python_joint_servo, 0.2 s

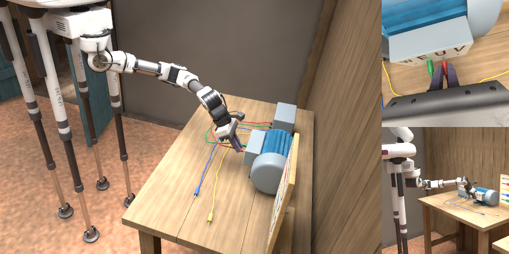R joints -61 70 84 99 136 76 -52, 870 133 93, 56 15 -82, 26 -96 1, 12. Torso joints 667. Base. Camera 1220 -712 795, -47 68 -57, 81 59 3
arm.servo_j([-1.066, 1.230, 1.460, 1.732, 2.366, 1.333, -0.909])
arm.gripper.move(0.012)
torso.move(0.667)
base.move(0.000, 0.000, 0.000)

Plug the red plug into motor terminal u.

arm.servo_j([-1.050, 1.234, 1.454, 1.702, 2.363, 1.322, -0.899])
arm.gripper.move(0.000)
